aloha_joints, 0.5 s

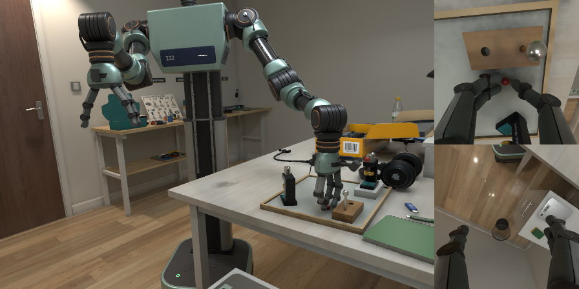R joints 48 -18 65 -13 -114 -82, 615 -85 1037, 0 0 -100, 0 100 0, 126, tips 0 -75 146, 12 74 147, -12 74 147. L joints 27 26 48 23 -78 126, 518 477 780, 0 0 -100, 80 -60 0, 15, tips 0 17 145, 12 -16 146, -12 -16 147. Torso joints 801. Base. Camera 1317 338 1108, -96 -19 -19, -18 98 -6
[0.472, 0.446, 0.841, 0.404, -1.368, 2.196, 0.12, 0.000, 0.017, 0.145, 0.012, -0.016, 0.146, -0.012, -0.016, 0.147, 0.840, -0.322, 1.143, -0.235, -1.997, -1.426, 1.00, 0.000, -0.075, 0.146, 0.012, 0.074, 0.147, -0.012, 0.074, 0.147, 0.801, 0.000, 0.000, 0.000]

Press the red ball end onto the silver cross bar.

[0.482, 0.441, 0.813, 0.400, -1.352, 2.197, 0.05, 0.000, 0.013, 0.145, 0.012, -0.011, 0.146, -0.012, -0.011, 0.147, 0.841, -0.321, 1.140, -0.234, -1.996, -1.425, 1.00, 0.000, -0.075, 0.146, 0.012, 0.074, 0.147, -0.012, 0.074, 0.147, 0.801, 0.000, 0.000, 0.000]
